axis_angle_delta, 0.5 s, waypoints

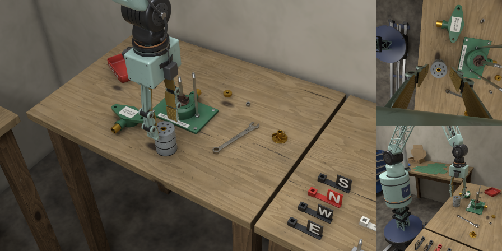R 711 -39 101, 0 0 -100, 100 0 0, 76. Camera -50 -753 997, 58 48 -66, 58 -81 -8

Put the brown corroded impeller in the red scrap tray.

position: 6.7 2.3 7.3; rotation: 0.93 0.37 -0.05 0.3; gripper: 3.5
